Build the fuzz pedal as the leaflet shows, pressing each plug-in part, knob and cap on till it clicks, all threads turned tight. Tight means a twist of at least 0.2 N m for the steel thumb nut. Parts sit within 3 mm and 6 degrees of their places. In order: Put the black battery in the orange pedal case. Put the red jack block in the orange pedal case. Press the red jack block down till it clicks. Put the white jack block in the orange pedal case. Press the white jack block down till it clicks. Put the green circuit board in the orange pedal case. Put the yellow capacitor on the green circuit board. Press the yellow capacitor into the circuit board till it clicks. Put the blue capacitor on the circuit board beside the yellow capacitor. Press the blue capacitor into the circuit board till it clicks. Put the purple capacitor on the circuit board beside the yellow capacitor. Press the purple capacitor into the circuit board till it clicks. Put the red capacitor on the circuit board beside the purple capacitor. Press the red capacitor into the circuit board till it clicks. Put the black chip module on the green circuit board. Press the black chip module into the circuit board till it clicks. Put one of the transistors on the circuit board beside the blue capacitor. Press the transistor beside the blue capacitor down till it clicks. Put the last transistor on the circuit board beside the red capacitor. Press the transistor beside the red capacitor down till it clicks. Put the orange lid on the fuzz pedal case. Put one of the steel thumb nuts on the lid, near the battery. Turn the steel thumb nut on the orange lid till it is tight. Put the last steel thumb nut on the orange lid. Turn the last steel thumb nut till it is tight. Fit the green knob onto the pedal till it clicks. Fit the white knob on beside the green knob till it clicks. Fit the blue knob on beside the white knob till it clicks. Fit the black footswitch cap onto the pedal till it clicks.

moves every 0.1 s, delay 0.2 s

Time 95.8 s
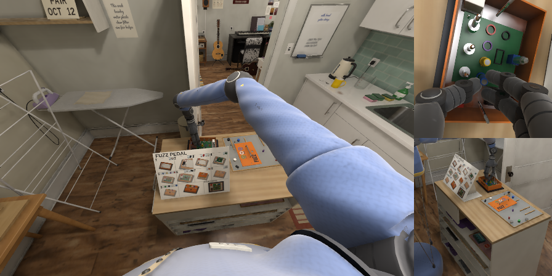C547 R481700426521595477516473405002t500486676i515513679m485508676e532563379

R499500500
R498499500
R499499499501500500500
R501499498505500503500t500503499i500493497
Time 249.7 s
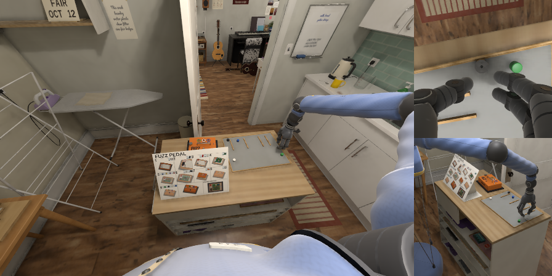C547 R638701425499600500489500401031t500473677i515526678m485526678e662555334

hold
R499508499
R499517499
R499520499
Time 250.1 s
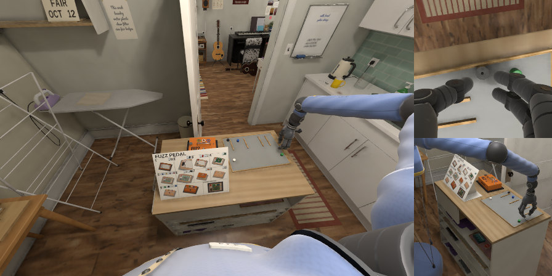C547 R641702425499600500490500401031t500473677i515526678m485526678e662556334

R499515500
R499508499
hold
Rt500499500
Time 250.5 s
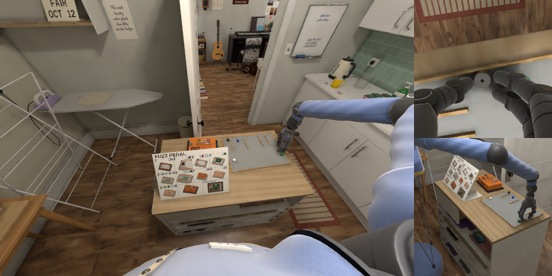C547 R641710425499600500489500401030t500473677i515526678m485526678e660560336

Rt500504500i500496500m500496500
Rt500505500m500495500
Ri500496500
Rt500505500i500495500m500495500
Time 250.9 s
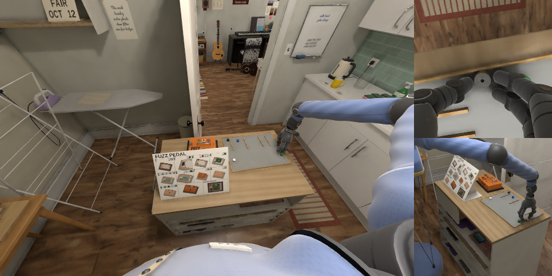C547 R641710425499600500489500401026t500475677i515523678m485524678e661560336

Rt500502500i500499500m500499500
Rt500505498i500497499m500497499
Rt500508497i500495498m500496498
Rt500508497i500494498m500495498
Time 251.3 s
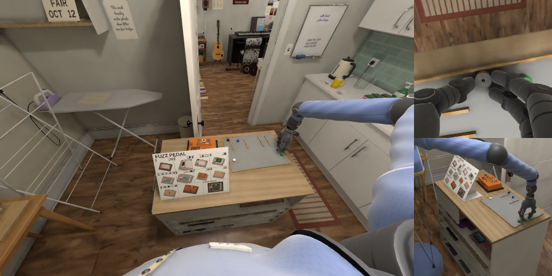C547 R641709425500600500489500401021t500477677i515522678m485520678e661560336

Rt500508497i500493498
Rm500497499
Rt500507498
Rm500499500
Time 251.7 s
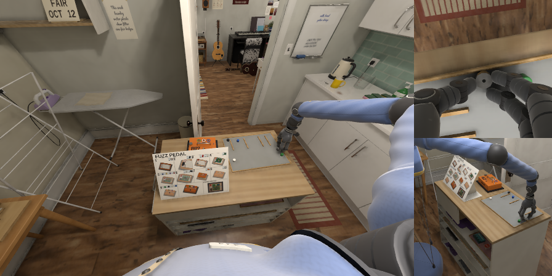C547 R641710425500600500489500401016t500479676i515521678m485516676e660560336

hold
R497497498
R486490498500499500500
R472482498500498500500i500491498m500499500
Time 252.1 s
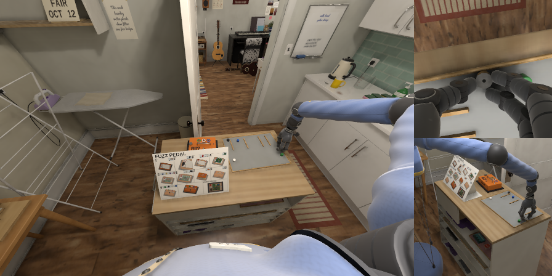C547 R641710425500600500490500401016t500480676i515522678m485515676e660560336

R458481499500497499500e491494510
R449486499500496499500e486496515
R444490499500496500500e483499519
R445490499500497500500e482499519
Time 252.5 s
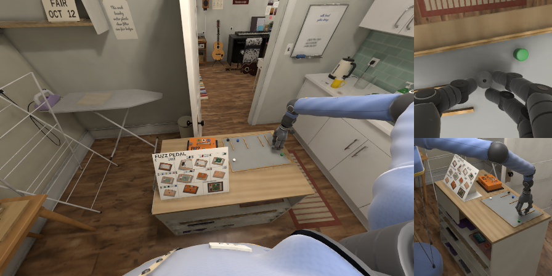C547 R624703425500600500494500400015t500480676i515522678m485514676e658557339

R446491498500497500500e481499519
R446491498500496501500i500489497
R445490497499496501500
R444490498499497500500
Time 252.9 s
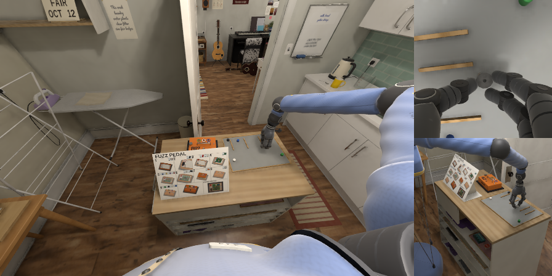C547 R601700424500600501499501400015t500480676i515522679m485514676e651555345

R444490499500497500500e474501522
R445491498500496500500e473498521
R445490498500496500500e471499522
R445490499500496500500e470501521
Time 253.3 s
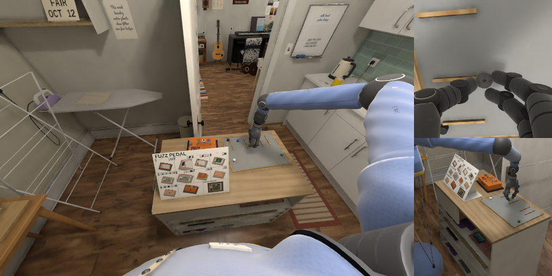C547 R580697424500600500504500400015t500480676i515522679m485514676e644555352

R446490498500497501500e470502521
R445489499500497501500e468499520
R445490499500496500500
R445491498500496500500
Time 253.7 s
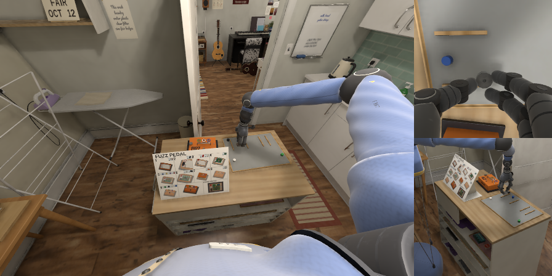C547 R553693423500600500510500400015t500480676i515522679m485514676e628554363

R445491498500496500500
R446490498500497500500
R446490498500497500500
R447492498500497500500e458499517
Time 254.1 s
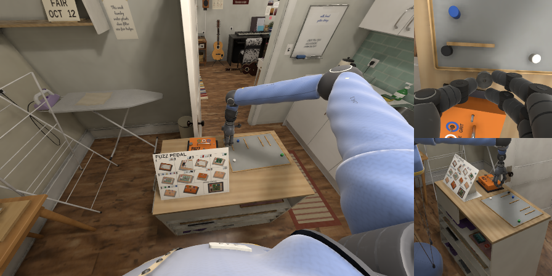C547 R530690423500600500515500401015t500480676i515522679m485514676e613554371

R456498499500497500500
R469503499500498500500
R484503499
hold
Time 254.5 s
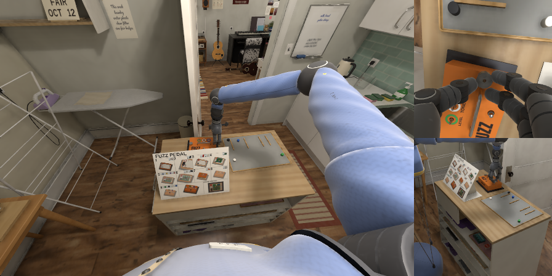C547 R513688422500600500519500402015t500480676i515522679m485514676e600553376

hold
hold
R499502501499499500500
R499506504498499500500
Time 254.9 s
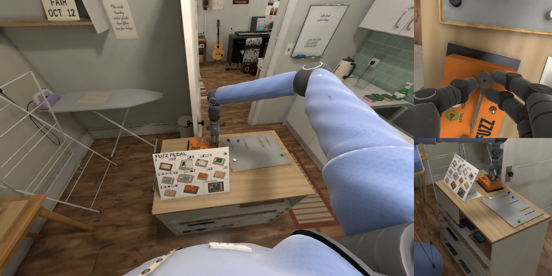C547 R510689422500600500519500402015t500480676i515522679m485514676e597554376

R499507503498499500500t500506499i500489496
R499505500
hold
R500499499
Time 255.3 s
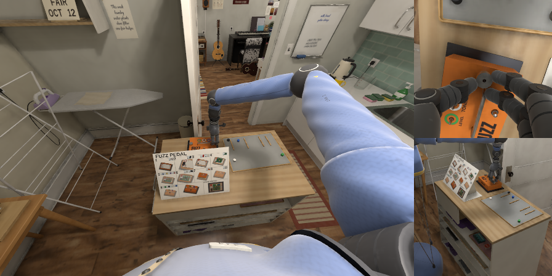C547 R511693423500600497521497402016t500480677i515522678m485514676e595556377

Rt500506498i500491497
Rt500505498i500492497m500501500
Rt500504499i500493498m500502501
R499500499
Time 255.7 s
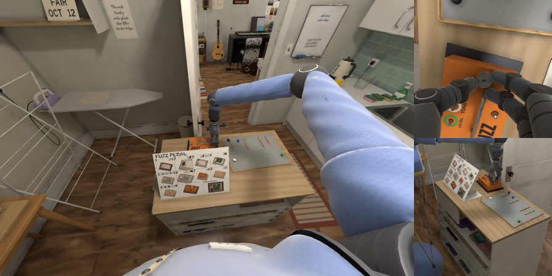C547 R511693423500600497521497402016t500479677i515522678m485514676e595557377

R499502499
R499504499
R499503499t500503499i500495498
R499501499t500501500i500498500
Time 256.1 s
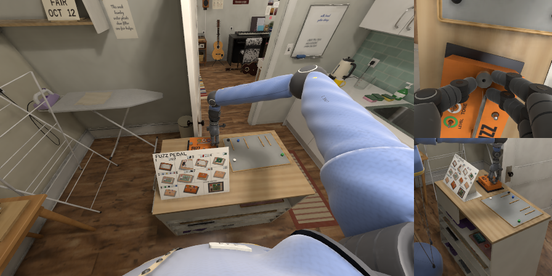C547 R511694423500600497521497402017t500479677i515522678m485516677e595557377

Rt500499500i500501500
Rt500497500i500502500m500501500
Rt500496500i500503500m500503500
Rt500496500i500504500m500504500
Rt500497500
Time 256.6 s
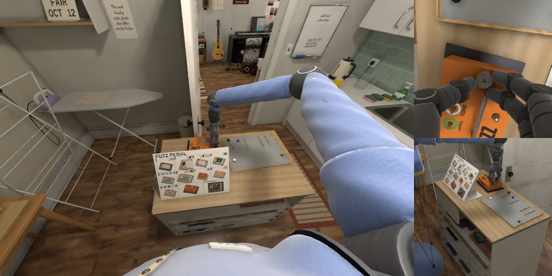C547 R511695424500600497521497402022t500476677i515524679m485518677e594558377

Ri500499499m500504500
hold
Rm500503501
Rt500500499i500499500
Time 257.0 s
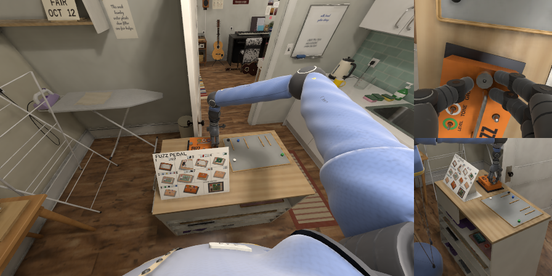C547 R511695423500600497521497402028t500474677i515526678m485522677e595558377

hold
Rm500501500
hold
R501499498501500500500
R503499498502500500500
R504499500502500500500t500503499i500497499m500497499
R503499501501497500500t500499500i500499500m500500501
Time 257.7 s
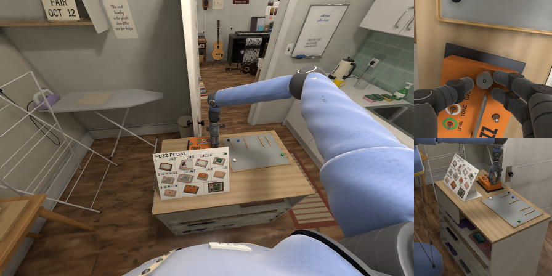C547 R511695423500600498521498402028t500474676i515525678m485524678e595558377

R501500500500482500500t500503499i500498499m500498499
R499502499500465500500t500506499i500496499m500496499
R498501499501457500500t500508498i500494499m500494498e489485504
R498499499500456500500t500504499i500496499m500496499
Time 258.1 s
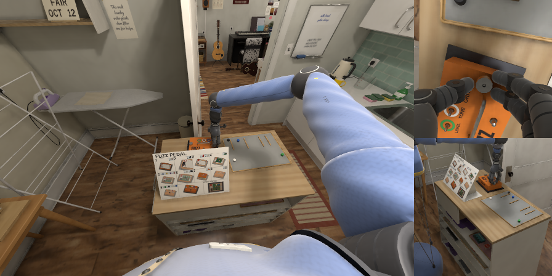C547 R512695424500600499539499408025t500475676i515523677m485523678e595556377

R499499498500456500500t500502500i500498500m500498500
R499499498500459500500t500498501i500501500m500501501
R500499498500474500500t500496501i500503501m500503501
Rt500496501m500503501
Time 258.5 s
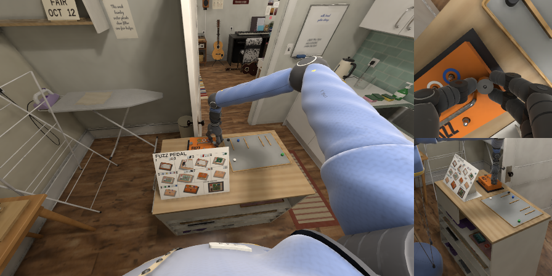C547 R512695424500600499587500451017t500480675i515519677m485519677e591548378

R500499499m500502501
hold
Rt500501500i500499500m500499500
R499500498t500509497i500493498m500494498
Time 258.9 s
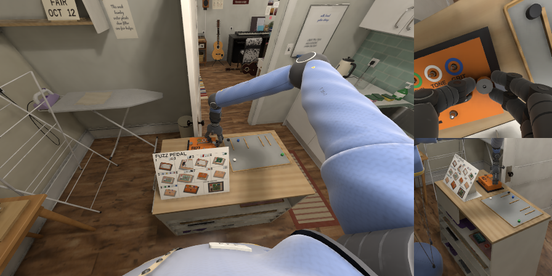C547 R512695424500600499593500464022t500477676i515522678m485521677e591547378

R499500498500504500500t500517494i500486496m500487496
R499500498500522500500t500522491i500483494m500483494
R500499499500541500500i500484494
R500499499500550500500t500520492m500486495e507520499
R500499499500552500500t500517493i500487495m500489496
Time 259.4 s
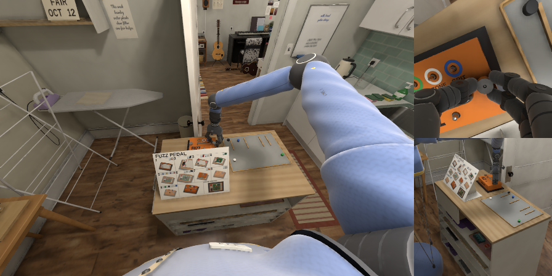C547 R512696424500600499588500452013t500481675i515517677m485516676e592549378

R500499498500552499500t500507497i500495498m500495498
R500499498500551499500t500499500i500501500m500501500
R500499498500524500500t500498500i500502500m500502500
R499499498500484500500i500502500m500502500e495496502
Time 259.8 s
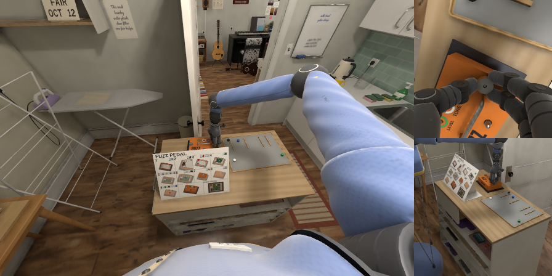C547 R512696424500600499521500402014t500481675i515517677m485516677e597559376

R498500499500458500500
R497499498500450500500
R498499498500448500500t500499501i500500501m500501501e488483504
R499499498500447500500t500509497i500493498m500493498
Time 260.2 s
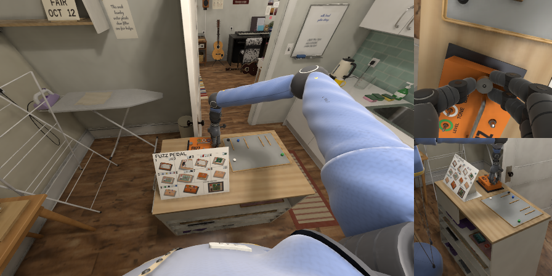C547 R512695424499600500546500411018t500479675i515520677m485519677e595555377

R499499498500461500500t500518493i500485495m500486495
R499499499500500500500t500521491i500482493m500484494
R500499500500536500500i500482493m500485494
R500499499500551500500t500519492e507519498
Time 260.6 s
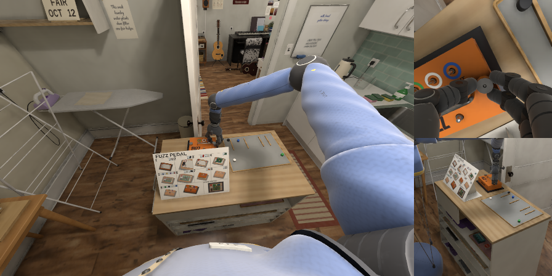C547 R512696424500600499589500454014t500481675i515519677m485516676e592550378

R500499498500552500500t500515494i500487495m500489496
R500499499500551500500t500505498i500497499m500496499
R500499498500549500500t500499500i500502501m500501500
R500499498500518500500t500498500i500504501m500502500
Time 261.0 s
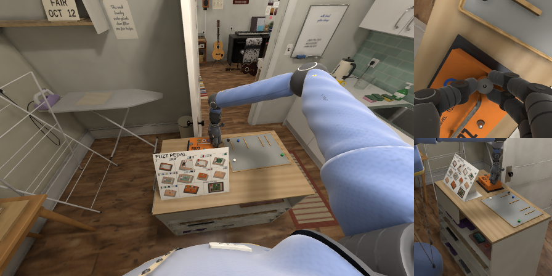C547 R512696424499600500536500407013t500481675i515517676m485516676e596558376

R499499499500477500500
R498499499500455499500i500503500e487486505
R498499499500449499500
R498499498500448500500t500500501i500500501m500501501e488483505
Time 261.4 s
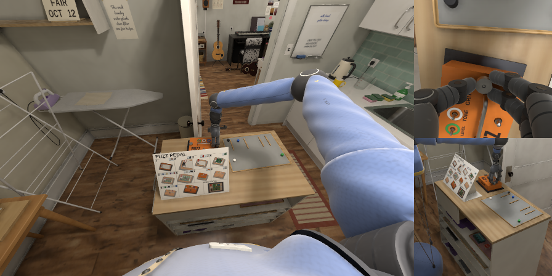C547 R512696424499600500532500405018t500478675i515520677m485518677e595557377

R499499498500448501500t500509497i500491498m500493498
R500499499500468501500t500518493i500484495m500486495
R500499499500509500500t500520491i500483493m500484494
R500499499500540500500t500520492i500483494e506517499
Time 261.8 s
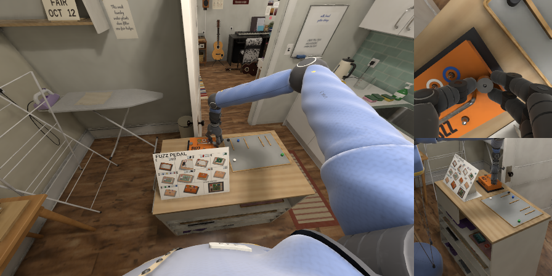C547 R512696424499600499588500453015t500480675i515519677m485517676e592550378

R500499499500551500500
R500499499500552500500t500513495i500489496m500491497
R499499498500552500500t500503499i500498499m500497499e507522497
R497499497500544501500t500499500i500503500m500499500
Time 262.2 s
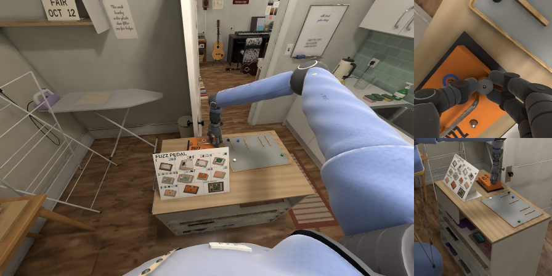C547 R513696424500600500550500413013t500481675i515517677m485517677e595557377

R497499498500509501500t500498500i500506501m500500499
R498500498500472500500e494492502
R498500499500453500500t500500499i500502500
R498499499500448500500t500497501i500501501m500504502
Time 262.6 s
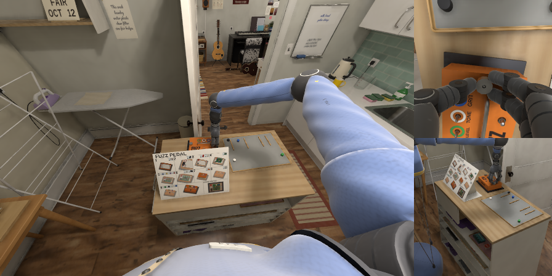C547 R512696424500600500512500401017t500479675i515518677m485518677e597560376

R498499498500447500500t500502500i500498500m500500501e488483505
R499499498500449500500t500512496i500490497m500492498
R499499499500476500500t500521492i500483494m500485495
R500499499500517500500t500520492i500484494m500485495
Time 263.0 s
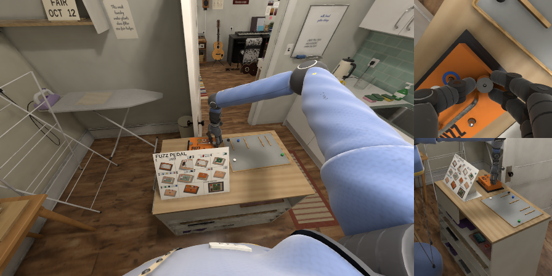C547 R512696424500600500582500442018t500478675i515520677m485519677e592550378

R500499499500543500500t500520492i500482494m500486495
R500499499500551500500t500518493i500486495e508520497
R500499499500553500500t500510497i500493498m500493498
R500499498500552500500t500501500i500499500m500499500
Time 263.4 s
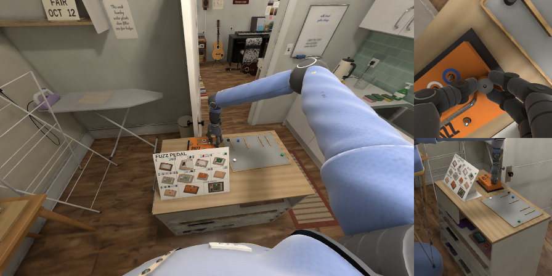C547 R512696424500600499563500422012t500482675i515517677m485516676e595555377

R500499498500538500500t500499500i500501500m500501500
R499500498500500500500t500498499i500502499m500502499e497500501
R499500499500466500500
R498500499500451500500m500501500
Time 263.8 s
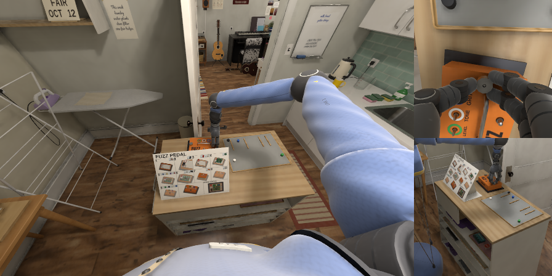C547 R512696424499600500508500400016t500479675i515518677m485517677e597560376

R498499498500448500500t500499501i500501501m500502501
R498499498500448500500t500508498i500494499m500494499
R499499498500451500500t500517494i500486496m500487496e488483504
R500499499500483500500t500520492i500481493m500484494
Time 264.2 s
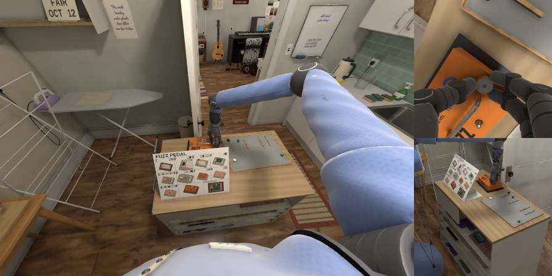C547 R512696424500600499564500423019t500478675i515520677m485519677e594554377

R500499499500524500500
R500499500500547500500t500519492i500482493m500485495
R500499499500552500500i500483494m500486495
R500499498500552500500t500509497i500492497m500493498e508521497
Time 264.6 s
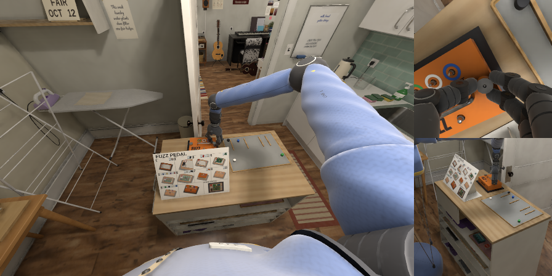C547 R512696424500600499580500440014t500481674i515518677m485516676e593552378

R499499498500552500500t500500499i500503501m500499500
R499499498500533500500t500499500i500505501m500501500
R498499498500493500500t500499500
R498499499500462500500m500501499e490488504
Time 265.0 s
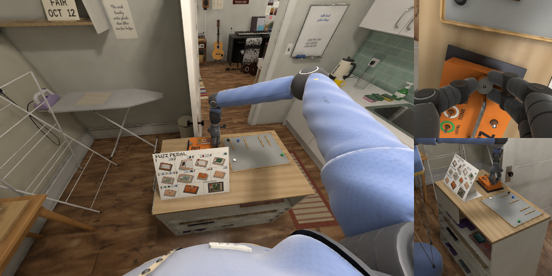C547 R512696424500600500510500400015t500479675i515517677m485517677e597560376

R498499499500450500500
R498500498500448500500t500496501i500498501m500503501
R499499498500448500500t500506499i500495499m500496500e489484504
R500500499500452500500t500515495i500487496m500488497
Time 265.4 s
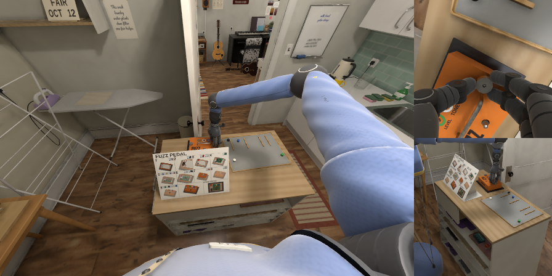C547 R512696424500600499560500420018t500478675i515520677m485518676e594554377

R499500499500470500500t500522491i500482493m500483494
Rt500517493i500486494m500486495
Rt500517493i500484494
R499499499500500501500i500485494
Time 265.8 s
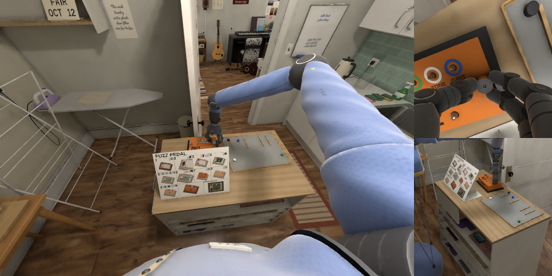C547 R512695424500600499593500463013t500481675i515518677m485516677e591548378

Rt500516494i500485495m500488496
Rt500515494i500486495
R499499499501504500500
R499499499501522500500t500514495i500487495m500489496
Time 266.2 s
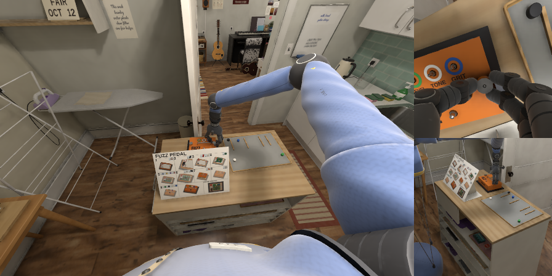C547 R512695424500600499593500464013t500481675i515519677m485516677e591548378

R499499500500541500500t500513495
R500499500500550500500i500489496m500490496e507520498
R500500499500553500500t500510496i500492497m500491497
R500500499500552500500t500504499i500497499m500496499
